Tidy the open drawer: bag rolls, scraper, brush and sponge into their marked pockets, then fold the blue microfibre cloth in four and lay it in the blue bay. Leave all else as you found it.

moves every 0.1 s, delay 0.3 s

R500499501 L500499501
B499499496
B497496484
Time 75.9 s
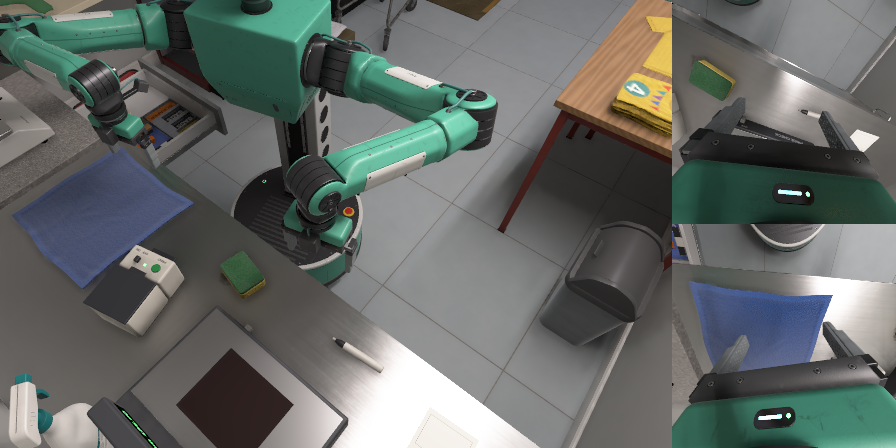C556 R379699430500600500591499458110e307658489 L491688356501600500591499458110e563652412

B494491468
L497497504 B491487453
B488483442
B487481433
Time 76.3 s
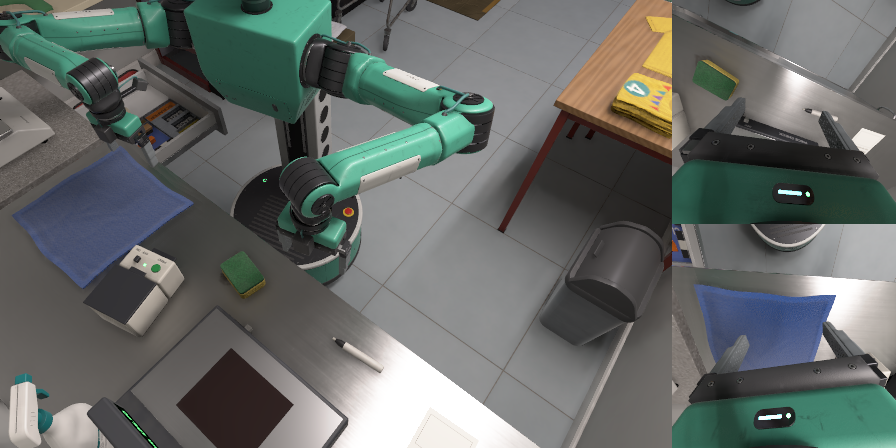C556 R374699435500600500589500454110e304658498 L483689356500600501589500454110e557653409

B486480428
B485481427
B486481430
R501499502 B488483438
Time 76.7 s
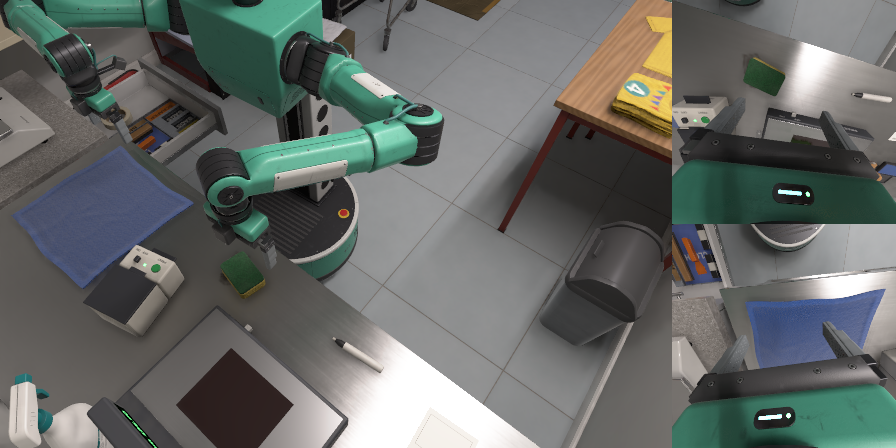C556 R355699457500600500580499440110e298658524 L450688362501600500580499440110e536652403

L500499501 B490486449
B492490462
B496494478
hold
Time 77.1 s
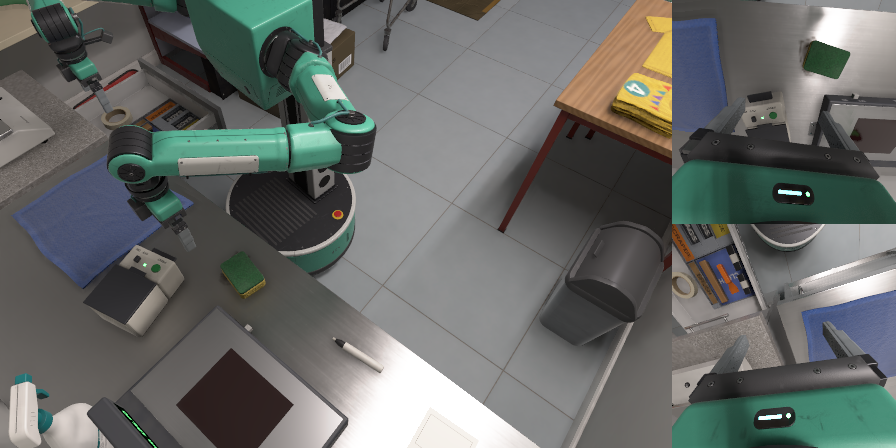C556 R338699488501600499566499425110e296658571 L411688375501600500566499425110e499652397

hold
hold
hold
hold
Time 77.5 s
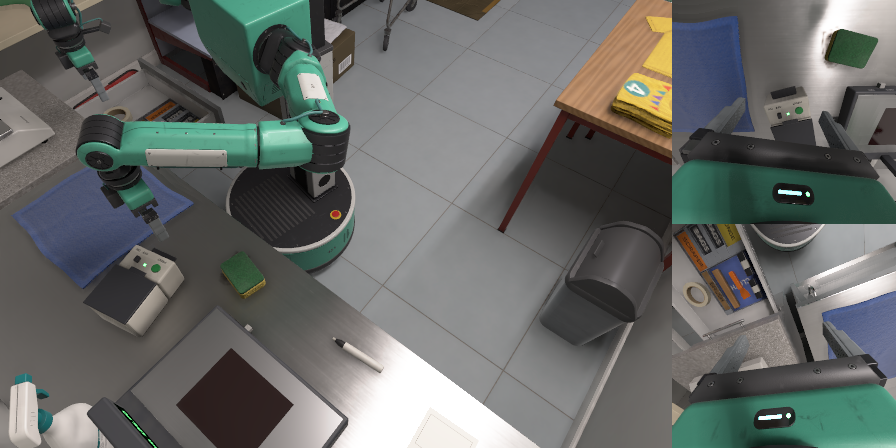C556 R335699494500600499563499423110e297658578 L404688379501600500563499423110e493652397

hold
hold
hold
R500508512500499500460
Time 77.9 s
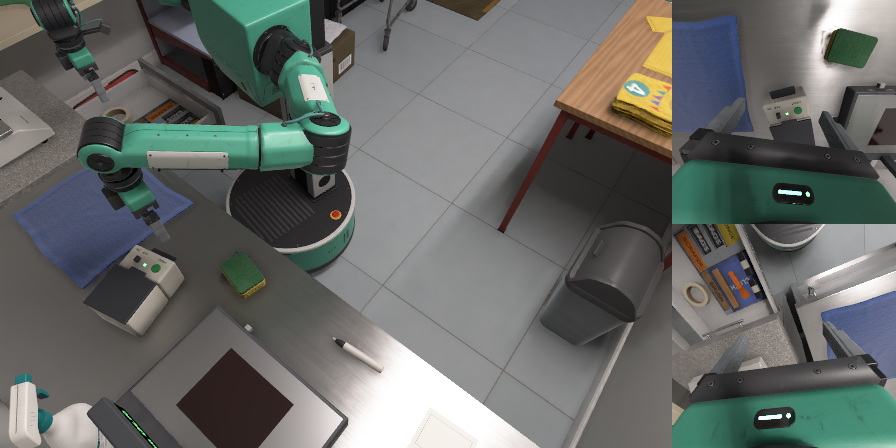C556 R335699494500600500563499423110e297658578 L404688378501600500563500423110e493652397

R499518524500498500460
R498528535500497500460
R498534540500496500464
R499539542500495500500
R500540540500495500500
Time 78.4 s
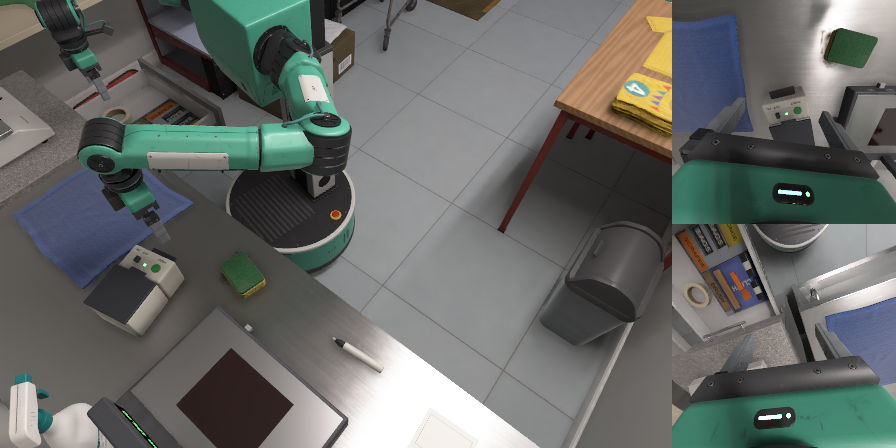C556 R335704500500600500565500424067e295663586 L404688378501600500563500423110e493652397

R500542537500496500500e502521539
R501544535500497500500e504521536
R502545532500497500500e505523532
R503547530500497500500e506522528
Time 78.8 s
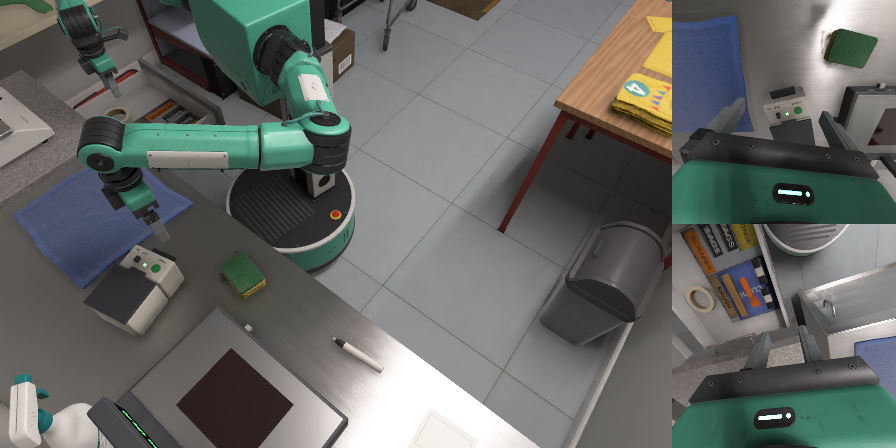C556 R335721516500600499570500428042e295673603 L404688378501600500563500423110e493653397

R504549527500497500500
R504549525500498500500
R504550523500498500500
R505551523500497500500
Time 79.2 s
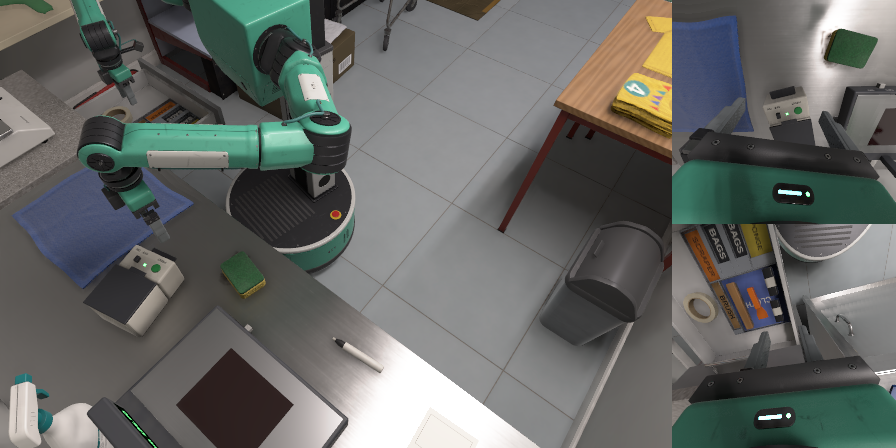C556 R335738528500600499572500431042e297680613 L404688378501600500563500423110e493653397

R504551521500497500500
R504551518500498500500e506518508
R503553512e503518501
R502552507500499500500e501519496
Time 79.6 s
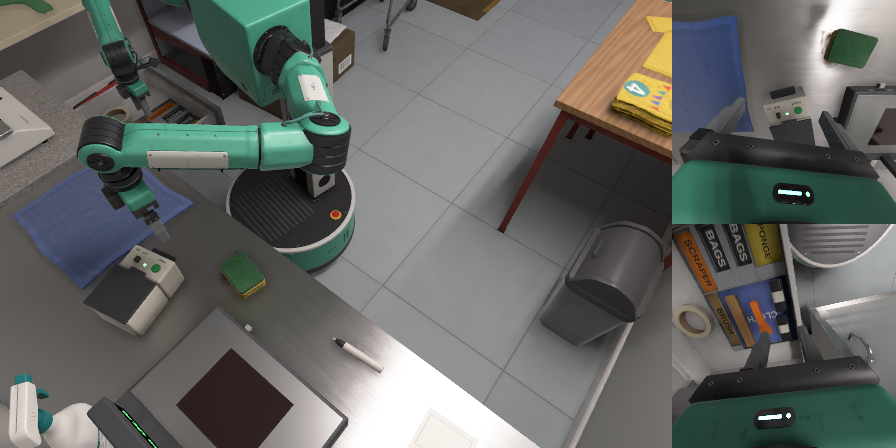C556 R337760538500600500575500434042e300689622 L404688378501600500563500423110e493653397

R501543504
R500530502
R500515501
R501504500
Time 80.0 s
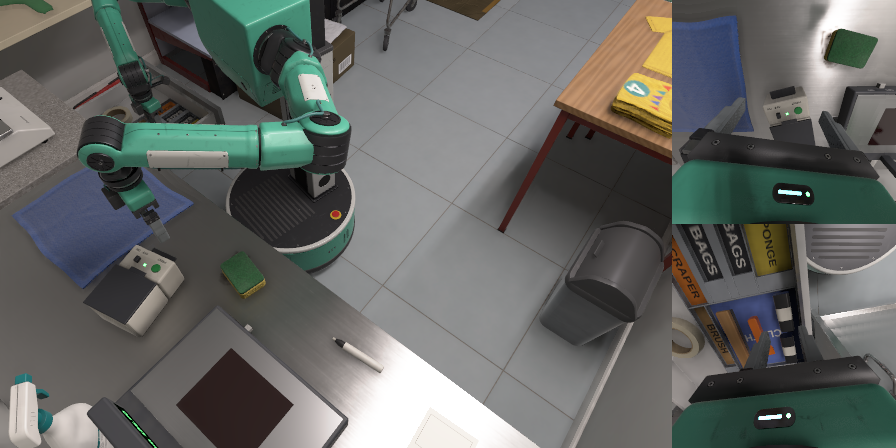C556 R338782543500600500576500435042e302697624 L404688378501600500563500423110e493653397

hold
hold
hold
hold
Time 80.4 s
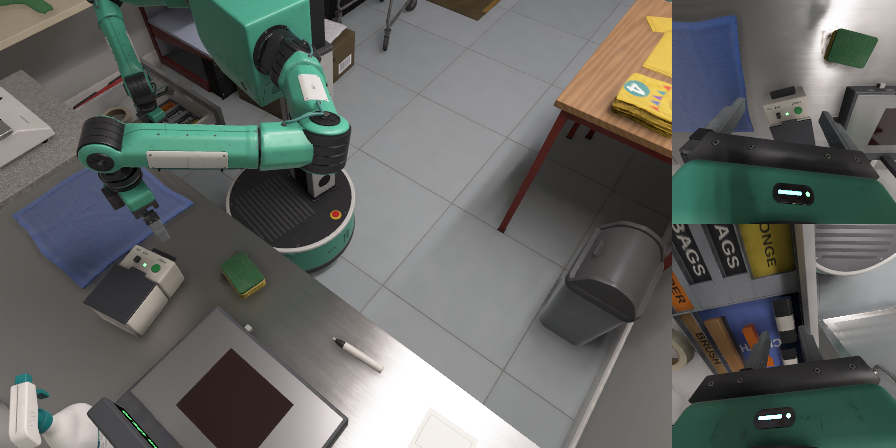C556 R338791543500600500577500436042e302701622 L404688378501600500563499423110e493653397

R500499501
R500498501
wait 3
R499509501
R498519501
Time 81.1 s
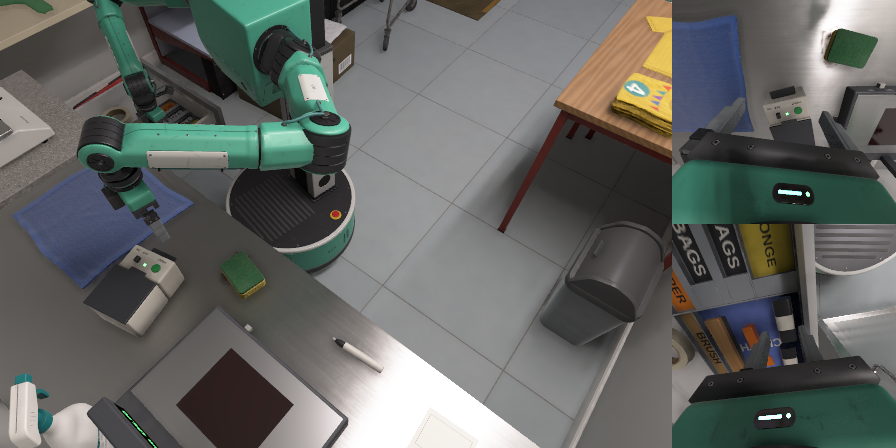C556 R338790543500600500576500436042e302701622 L404688378501600500563499423110e493653397

R498525501
R499524500
R501522501
R501519501
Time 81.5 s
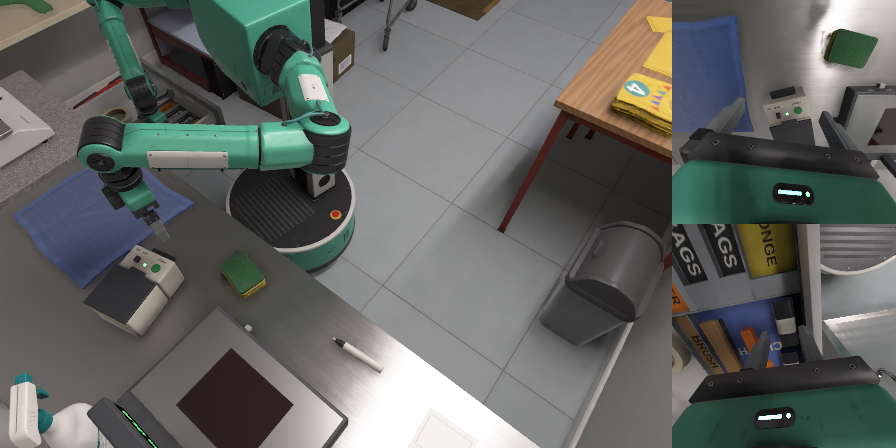C556 R337796543500600500576500436042e303702622 L404688378501600500563499423110e493653397

R500511501
hold
hold
R501500501500500500487
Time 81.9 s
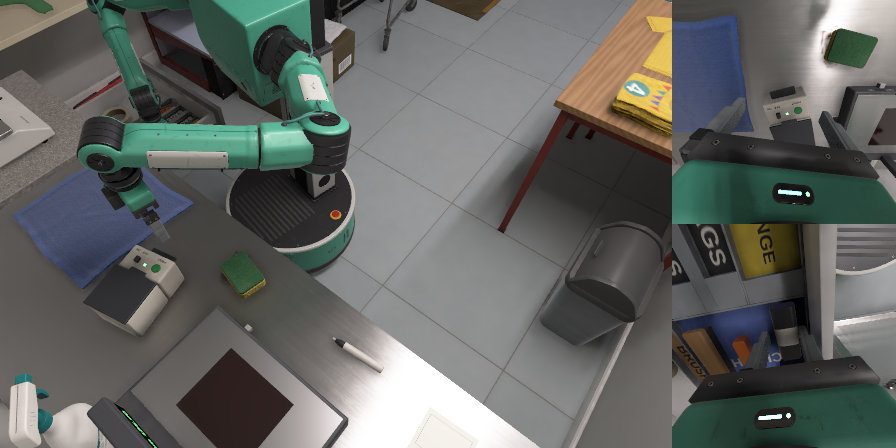C556 R337805543500600500576500436042e303707619 L404688378501600500563499423110e493653397

hold
hold
R500499500
R500497500
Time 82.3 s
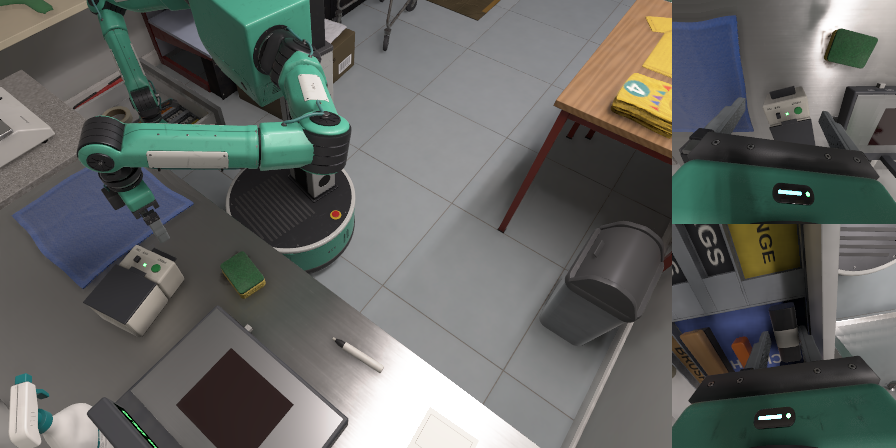C556 R337805543500600500576500436033e303708619 L404688378501600500563499423110e493653397

R500488500500500500494
R501477503
R504471513
R508472526
R511482538e512482537
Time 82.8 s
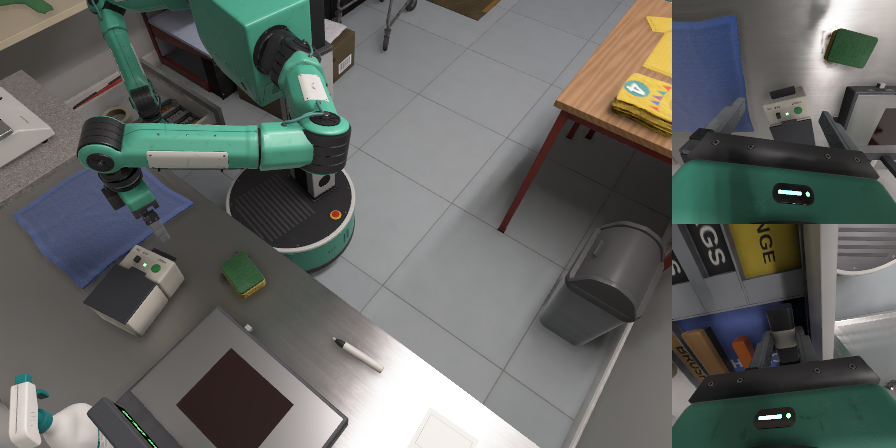C556 R337803543500600500576500436033e303707620 L404688378501600500563499423110e493653397

R513493546e516483540
R513499549
R514500549
R513504547500500500500
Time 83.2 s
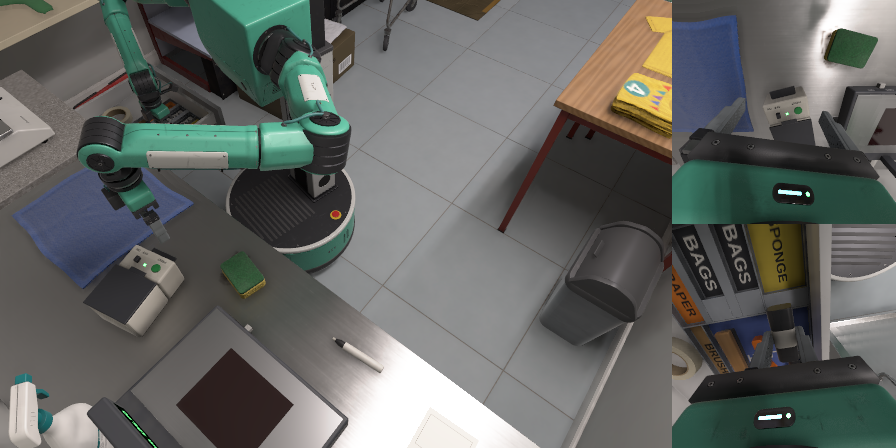C556 R340793553500600500577500436033e306700631 L404688378501600500563500423110e493652397

R512509541
R508515527
R504517512
R501512503
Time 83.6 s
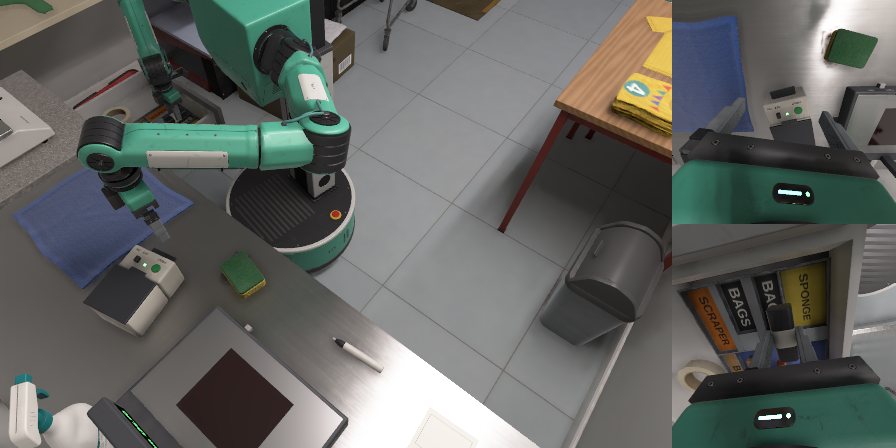C556 R345793573500600500577500436033e316693649 L404688378501600500563499423110e493652397

R500504500
hold
hold
hold
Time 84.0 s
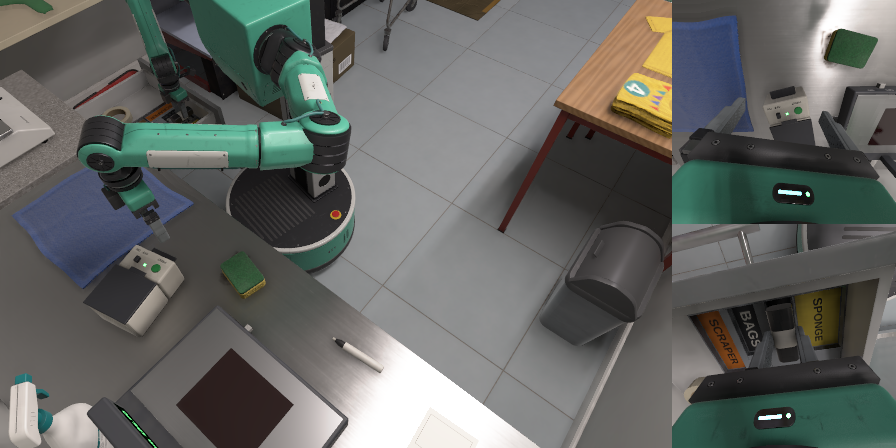C556 R347800580500600500577500436033e319693652 L404688378501600500563499423110e493652397

R500506501
R499512502
R500514502
R500511501500500500513
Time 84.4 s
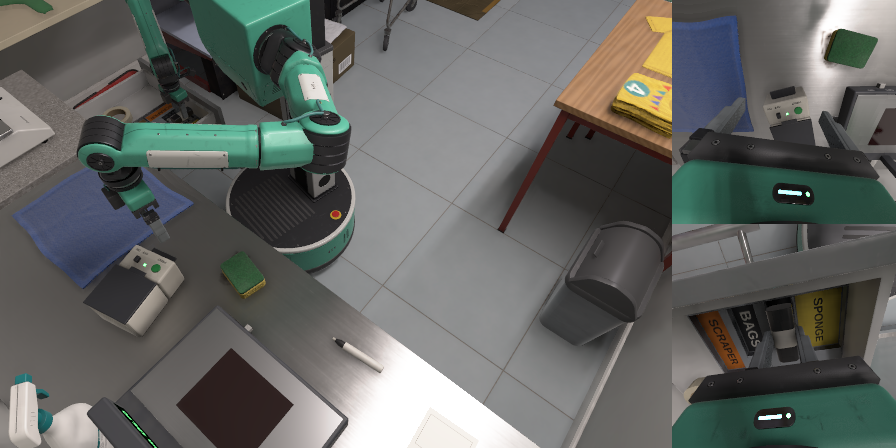C556 R347800580500600500577500436033e319693652 L404688378501600500563499423110e493652397

R500506501
R500502501
hold
R501497500
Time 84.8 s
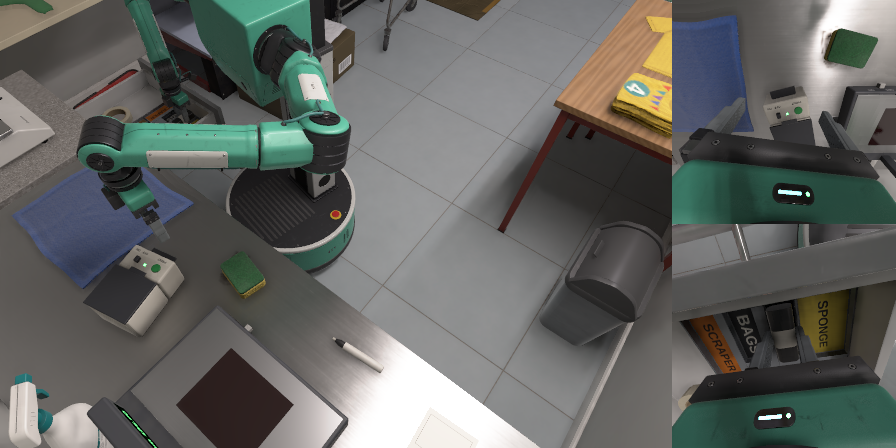C556 R347805580500600500577500436034e317696650 L404688378501600500563499423110e493652397

R500485500
R499473498
R494466486
R487467472
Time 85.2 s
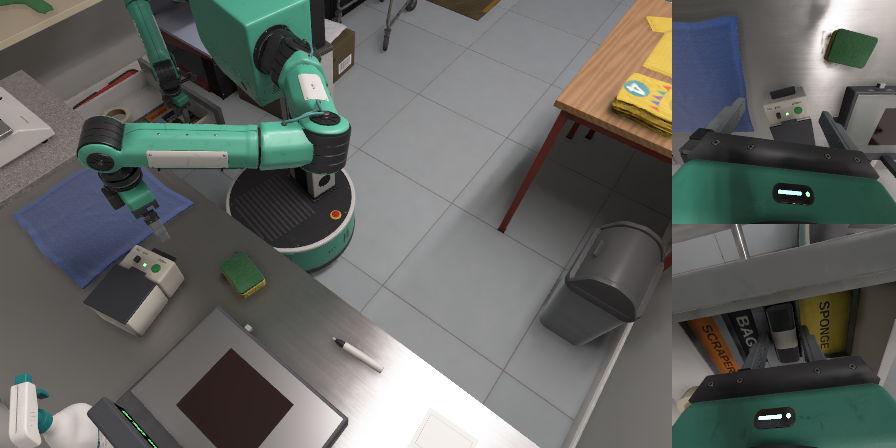C556 R347805580500600500577500436046e317696650 L404688378501600500563499423110e493652397

R480479459e479503474
R477491453
R476498450
R477499449
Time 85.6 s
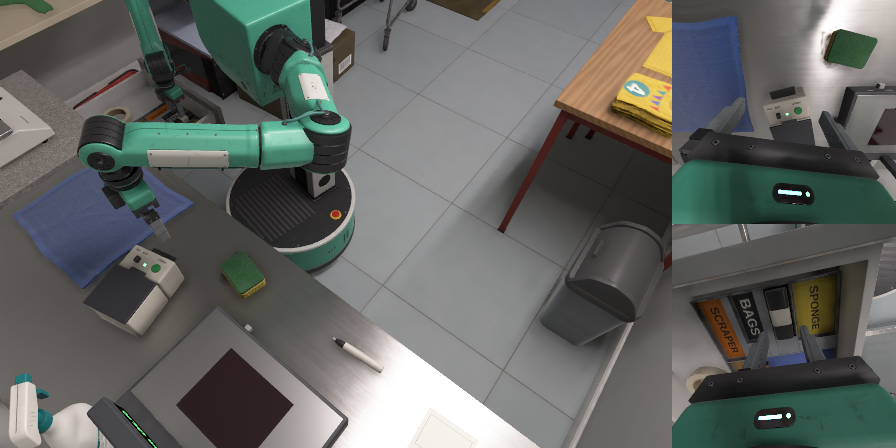C556 R343792573500600500576500436046e315693648 L404688378501600500563499423110e493652397

R476499449
R476499449
R476499449e483506454
R477499452e486504455
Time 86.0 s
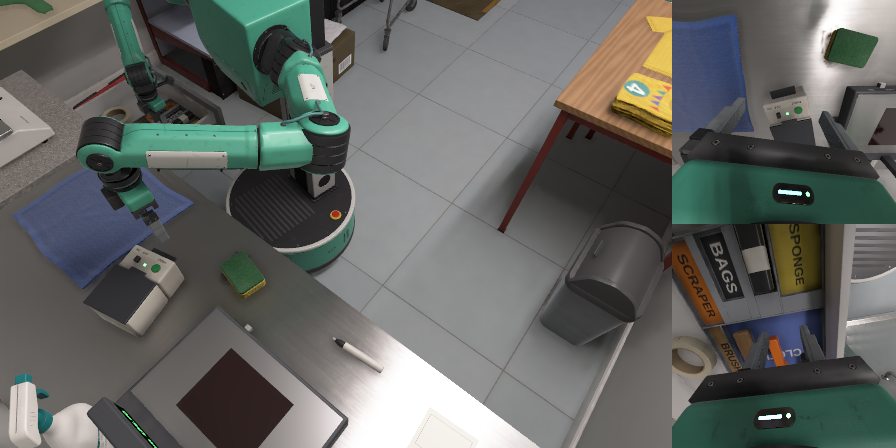C556 R334791554500600501576500436046e307697634 L404688378501600500563499423110e493652397

R481498461499499501500e490501464
R487498472e494502474
R494499486
R498500496
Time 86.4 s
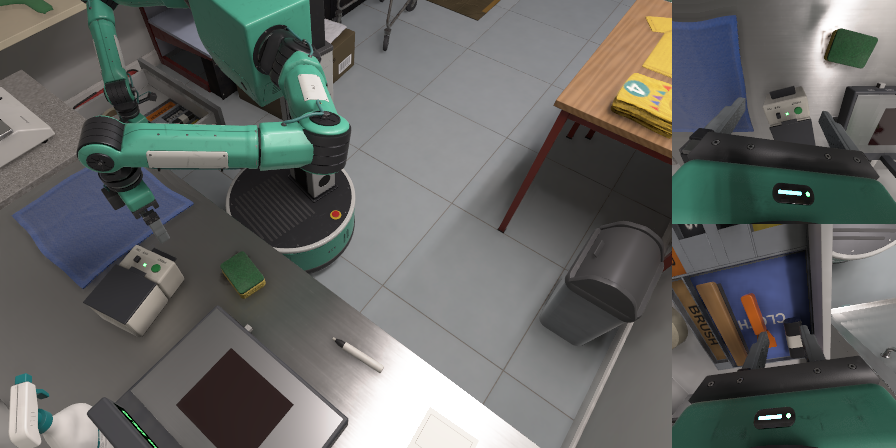C556 R324790533501600501576500436046e300699615 L404688378501600500563499423110e493652397

hold
R500499501
R500501500
R501509499500499500500
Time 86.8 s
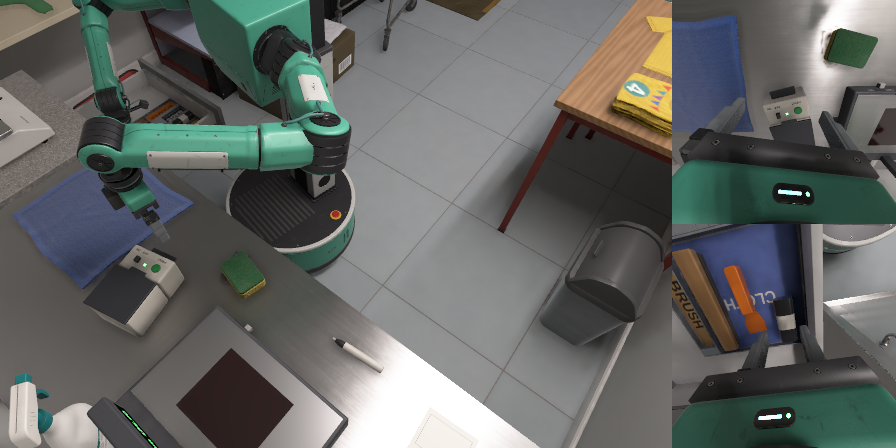C556 R320790525500600500577500436046e298700609 L404688378501600500563499423110e493653397

R502519498500498500500
R501525498500498500500
R501526500
R501524501
R500520501
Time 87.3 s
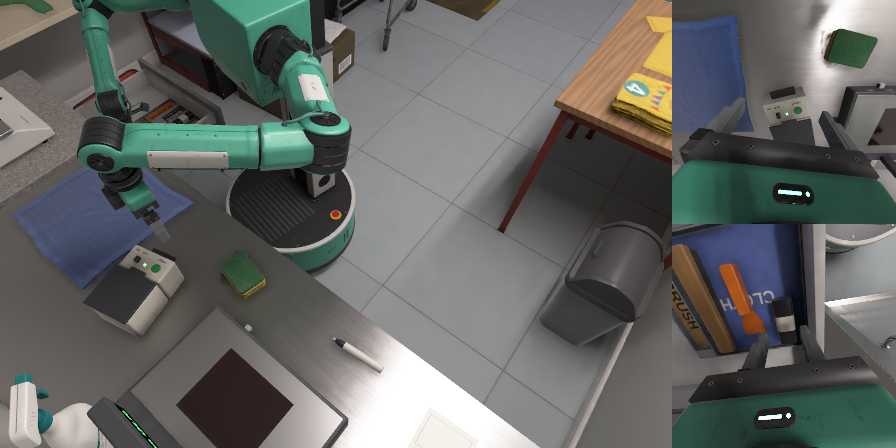C556 R320796524500600500578500438046e298703606 L404688378501600500563500423110e493653397

R501512500
hold
hold
R500498501500500500483
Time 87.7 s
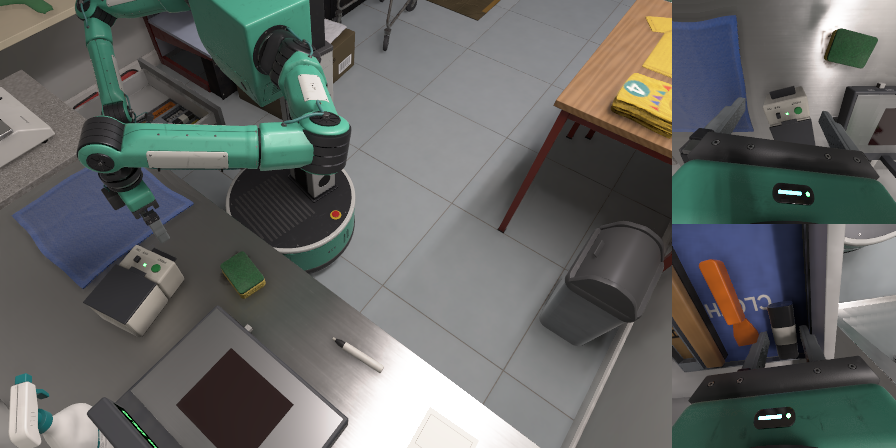C556 R320805524500600500578500438046e299708604 L404688378501600500563499423110e493653397

hold
hold
hold
R500497500
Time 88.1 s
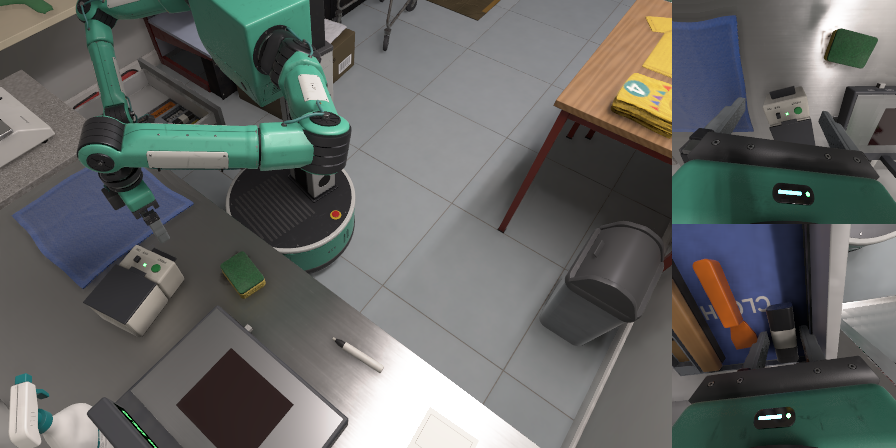C556 R320805524500600500578500438034e299707604 L404688378501600500563500423110e493653397

R500486501500500500494
R501474504
R504470517
R508475533
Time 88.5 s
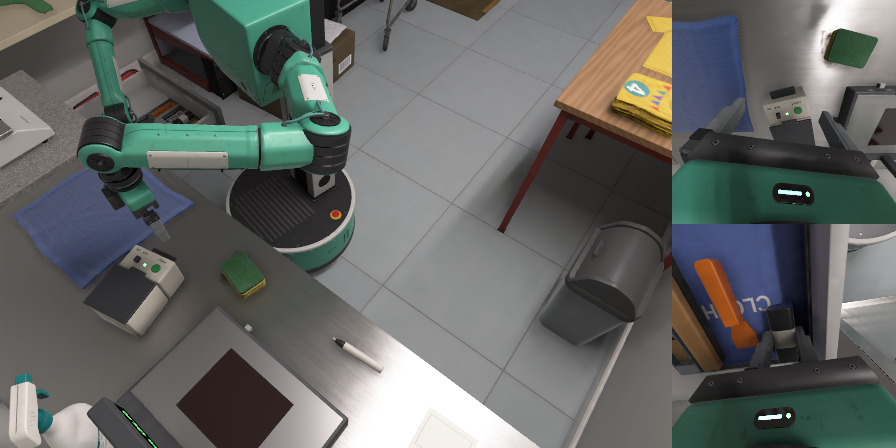C556 R320803524500600500578500438033e299707605 L404688378501600500563500423110e493653397

R511485546500501500500
R513494553
R513499555
R513499555500501500500
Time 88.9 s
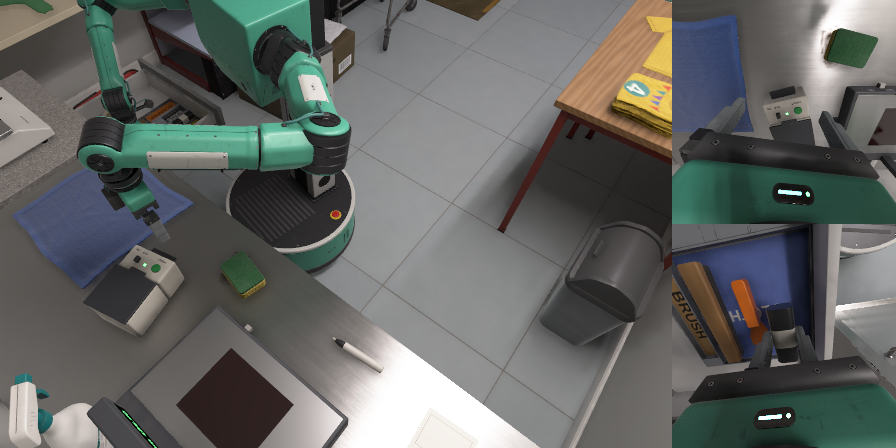C556 R323793536500600500578500438033e301700618 L404688378501600500563500423110e493653397

R513500555
R513499554500501499500
R513499554
R513500554500501500500
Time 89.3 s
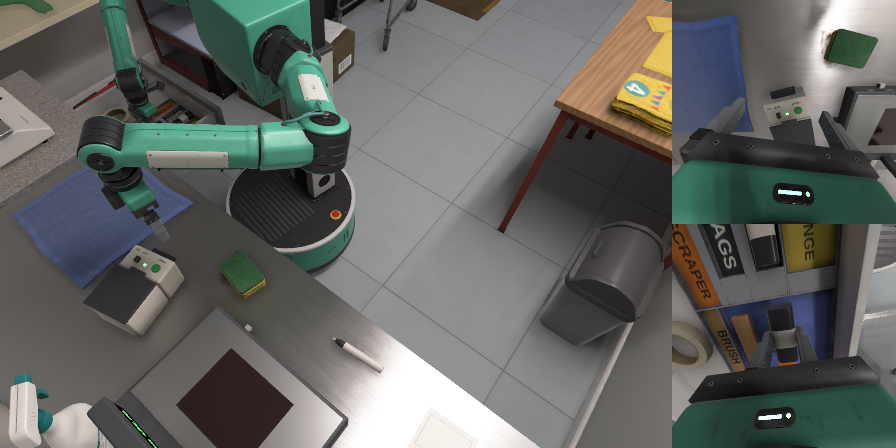C556 R328793559500600500577500437033e310695640 L404688378501600500563500423110e493653397

R513503553
R512507548500501500500
R508514532
R504519516
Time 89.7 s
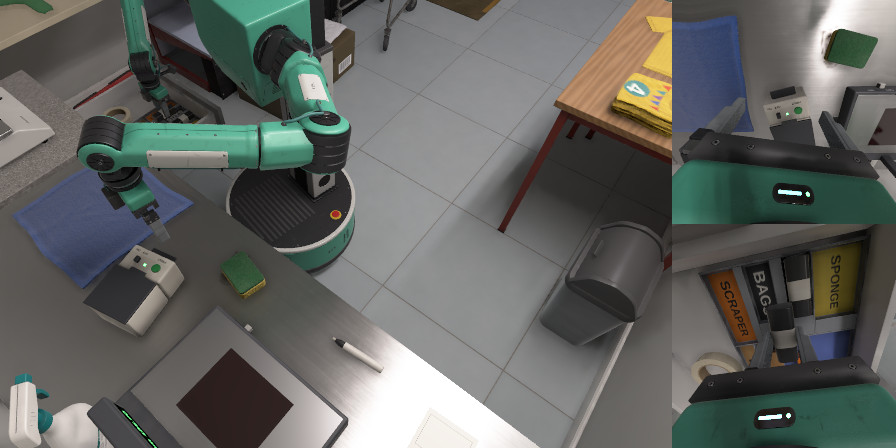C556 R333794578500600500577500436033e320689654 L404688378501600500563500423110e493653397

R501514505501500500500
hold
hold
R501499500
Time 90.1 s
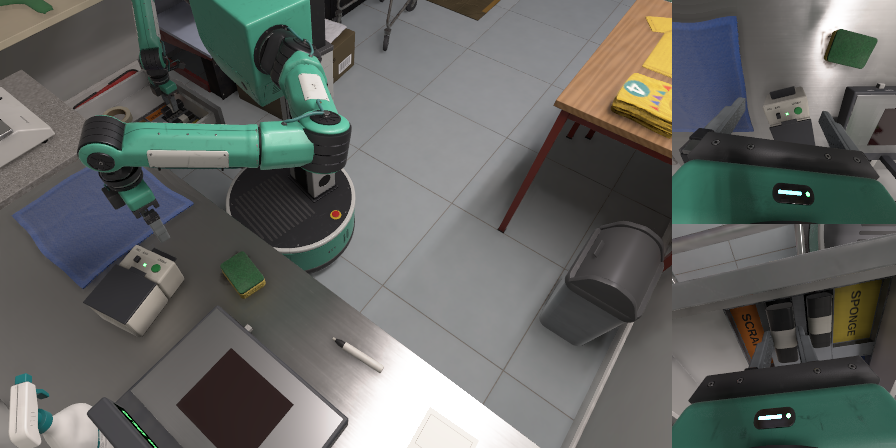C556 R336800590500600500576500435033e327685662 L404688378501600500563499423110e493653397

R501500500
R500505500
R500510500
R500511500499500500500
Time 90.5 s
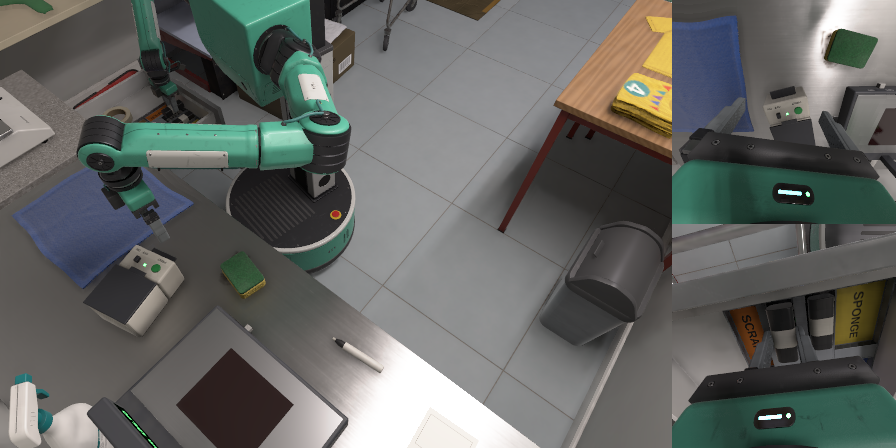C556 R335800590500600500576500435033e326686661 L404688378501600500563499423110e493653397

R501510500499500500513
hold
hold
R500499501
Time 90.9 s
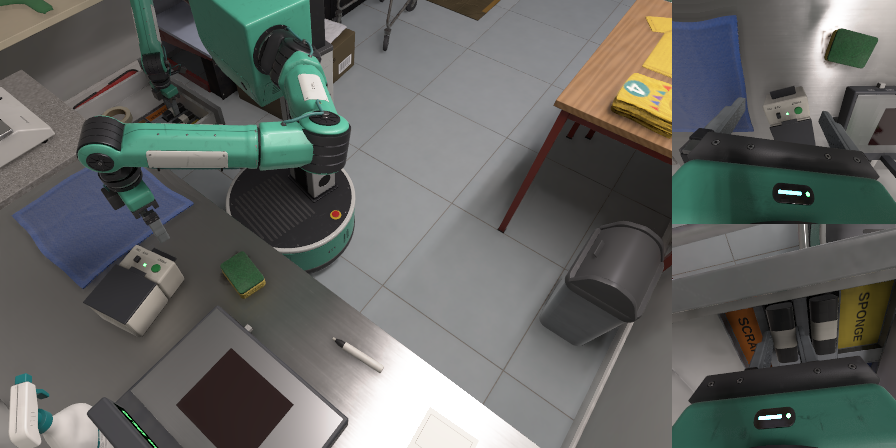C556 R335805590500600500576500435033e324688659 L404688378501600500563499423110e493653397

hold
hold
hold
hold
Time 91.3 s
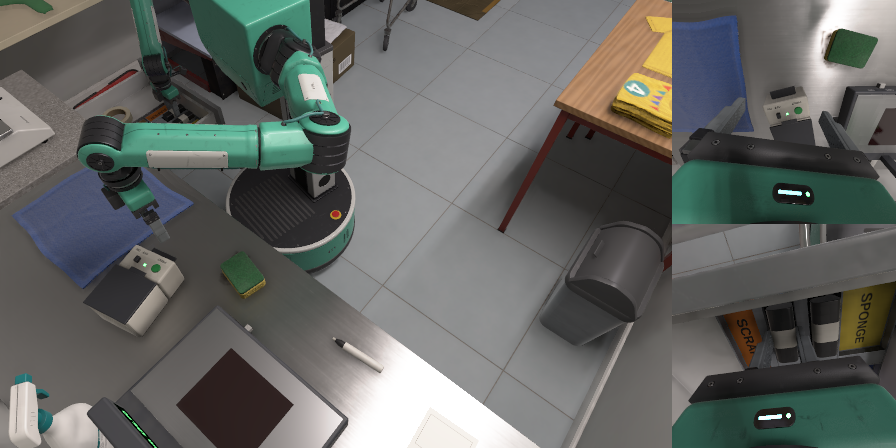C556 R335805590500600500576499435044e324688659 L404688378501600500563499423110e493653397

R501497500
R501486500
R500474498500500500492
R494466487500499501500
R488466474
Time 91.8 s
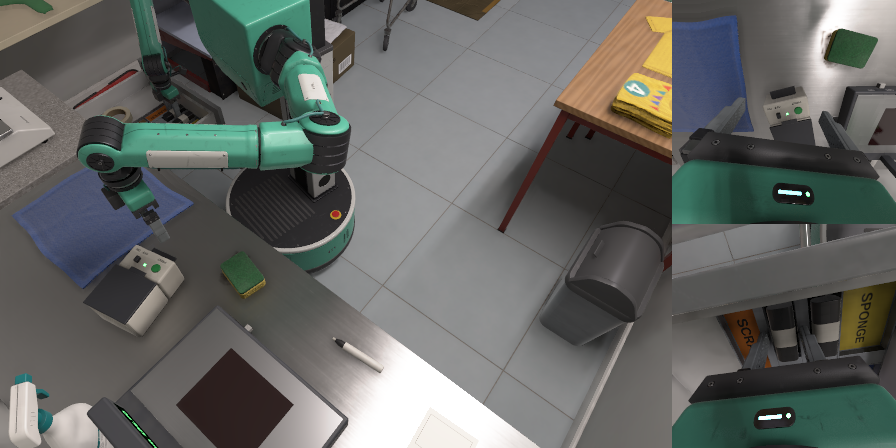C556 R335805590500600500576499435046e324688659 L404688378501600500563499423110e493653397

R483478462500498500500
R480491454e469514467
R478498450500498500500e464516456
R477498450500498500500
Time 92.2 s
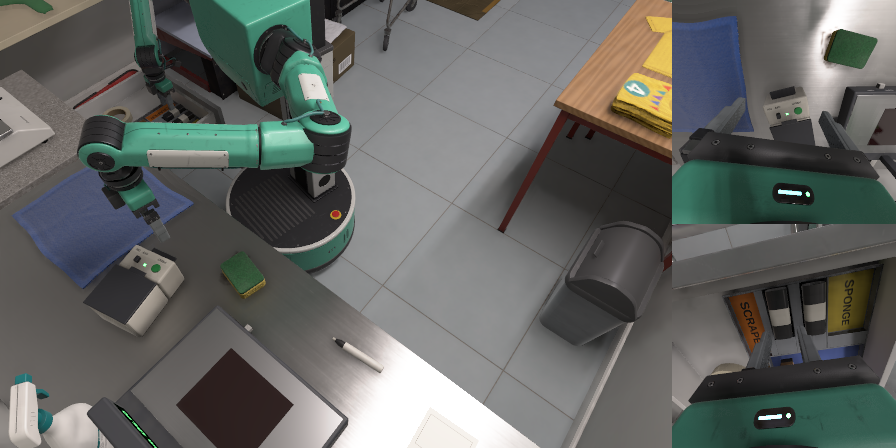C556 R333793585499600500577500436038e326685661 L404688378501600500563499423110e493653397

R478499451500498500500
R479498453500498501500
R483499461500498501500
R488499472
